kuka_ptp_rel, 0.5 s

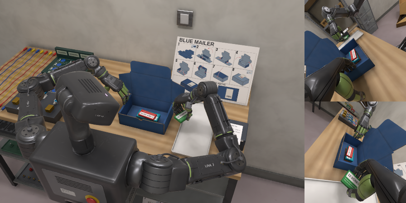R joints 55 44 -37 97 85 -86 -28, 495 -195 949, 0 0 -100, 38 92 0, 40, tips 16 13 125, 21 70 125, 3 67 125, -12 64 121, -27 65 109. L joints 85 42 -82 81 117 -71 -59, 515 144 939, 2 -3 -100, 4 100 -2, 76, tips 15 -1 124, 21 -92 125, 4 -92 125, -12 -93 121, -27 -92 108. Torso joints 376. Base. Camera -419 -379 1868, 70 25 -67, 31 -95 -3

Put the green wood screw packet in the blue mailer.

R: PTP_REL {A1 1.24, A2 -4.98, A3 -4.73, A4 9.02, A5 -17.79, A6 1.82, A7 31.23}
R: GRIP(25.8)
R: SET_thumb({thumb_x -1.5, thumb_y 0.5, thumb_z -0.7})
R: SET_ring({ring_x -0.3, ring_y 1.2, ring_z 0.4})
L: GRIP(76.7)
L: SET_middle({middle_x -1.6, middle_y 0.9, middle_z 0.8})
